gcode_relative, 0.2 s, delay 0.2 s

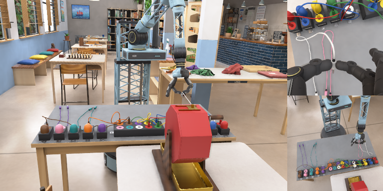R 678 143 173, 36 -4 -93, -41 -90 -12, 6, tips 0 -19 158, 30 94 176, 0 11 159, -30 94 176. Base. Camera 1984 -549 614, -91 29 -31, 30 95 4

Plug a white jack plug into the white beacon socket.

G91 G1 X8.2 Y-14.2 Z6.8 A0.3 B-3.9 C-0.9 S0.0
